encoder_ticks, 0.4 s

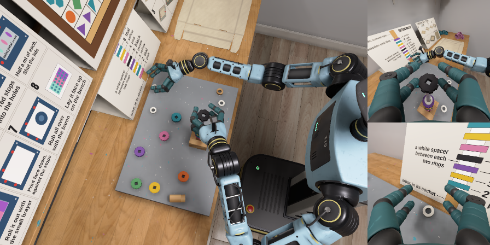R joints 40 9 -7 52 62 -38 33, 749 -183 78, 80 47 -37, 50 -86 0, 60, tips 19 -38 131, 19 38 131, -19 38 131, -19 -38 131. L joints 46 40 -39 123 68 -53 91, 497 1 303, 46 -81 -37, -87 -49 0, 34, tips 19 25 131, 19 -25 131, -19 -27 131, -19 27 131. Torso joints 685. Base. Camera 463 433 1264, 9 -37 -93, -97 -26 1
2501,2153,1973,2639,2754,1618,2428,60,19,-38,131,19,38,131,-19,38,131,-19,-38,131,2575,2507,1603,3442,2827,1444,3085,34,19,25,131,19,-25,131,-19,-27,131,-19,27,131,685,0,0,2048

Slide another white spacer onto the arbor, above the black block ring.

2500,2152,1974,2633,2758,1621,2420,35,19,-25,131,19,26,131,-19,26,131,-19,-26,131,2554,2508,1595,3457,2775,1454,3120,34,19,25,131,19,-25,131,-19,-15,128,-19,15,128,685,0,0,2048
